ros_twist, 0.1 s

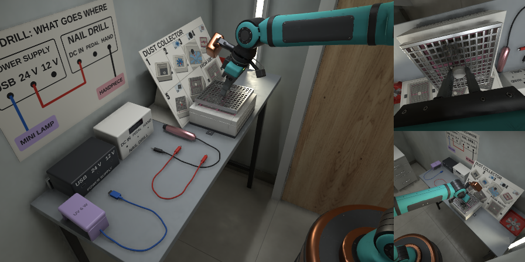R 667 -275 117, 33 -5 -94, 24 97 3, 28. Camera 564 585 621, 18 -76 -63, -97 -23 -1

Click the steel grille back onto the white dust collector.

twist: {linear: {x: 0.001, y: 0.002, z: -0.017}, angular: {x: 0.00, y: 0.00, z: 0.00}}
gripper: {position: 0.018}
